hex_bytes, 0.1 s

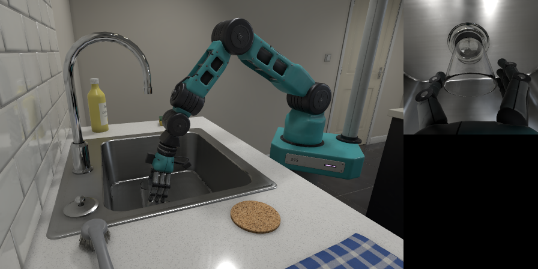R -147 414 681, -31 94 -14, 38 0 -92, 91, tips 0 -54 122, 19 51 123, 0 52 124, -19 52 124. Camera 1226, 0 32 95, 100 -2 0

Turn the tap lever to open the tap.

8148077C2800800800248800800800800800800800800800800800800
